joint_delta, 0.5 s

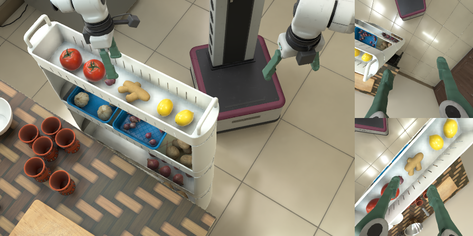R joints -22 99 89 -75 55 91, 353 -490 1054, 26 4 -97, 95 -19 24, 65. L joints 88 -7 30 -164 111 -149, 523 -73 1142, 0 0 -100, 0 100 0, 100. Torso joints 854. Camera 986 -391 1985, -42 3 -90, 20 98 -5

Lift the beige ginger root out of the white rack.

R513416430567521558500
